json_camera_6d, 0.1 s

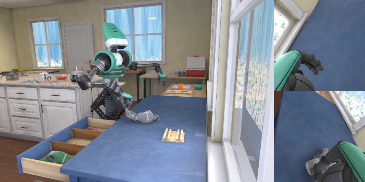R -73 120 1442, 11 95 28, 74 -27 62, 0, tips 15 39 125, 24 45 124, 7 49 126, -10 42 56, -22 42 51. L 261 -69 2154, 2 98 21, -52 -16 84, 48, tips 15 -15 124, 24 -78 125, 7 -78 126, -10 -40 66, -22 -39 60. Base. Camera 1329, -3 -98 -20
{"right": {"position": [-0.073, 0.120, 1.442], "rotation": [-0.668, -0.140, 0.731, 0.736, -0.265, 0.622], "gripper": 0.000, "thumb": [0.015, 0.039, 0.125], "index": [0.024, 0.045, 0.124], "middle": [0.007, 0.049, 0.126], "ring": [-0.010, 0.042, 0.056], "little": [-0.022, 0.042, 0.051]}, "left": {"position": [0.261, -0.069, 2.154], "rotation": [-0.853, 0.128, -0.505, -0.521, -0.165, 0.838], "gripper": 0.048, "thumb": [0.015, -0.015, 0.124], "index": [0.024, -0.078, 0.125], "middle": [0.007, -0.078, 0.126], "ring": [-0.010, -0.040, 0.066], "little": [-0.022, -0.039, 0.060]}, "base": [0.000, 0.000, 0.000]}

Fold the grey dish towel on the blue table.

{"right": {"position": [-0.058, 0.071, 1.453], "rotation": [-0.675, -0.140, 0.724, 0.712, -0.380, 0.590], "gripper": 0.000, "thumb": [0.021, 0.080, 0.101], "index": [0.017, 0.029, 0.115], "middle": [0.003, 0.028, 0.112], "ring": [-0.011, 0.042, 0.056], "little": [-0.022, 0.042, 0.051]}, "left": {"position": [0.259, -0.066, 2.148], "rotation": [-0.853, 0.128, -0.505, -0.521, -0.164, 0.838], "gripper": 0.048, "thumb": [0.015, -0.014, 0.124], "index": [0.024, -0.079, 0.125], "middle": [0.006, -0.079, 0.126], "ring": [-0.010, -0.040, 0.066], "little": [-0.021, -0.039, 0.060]}, "base": [0.000, 0.000, 0.000]}
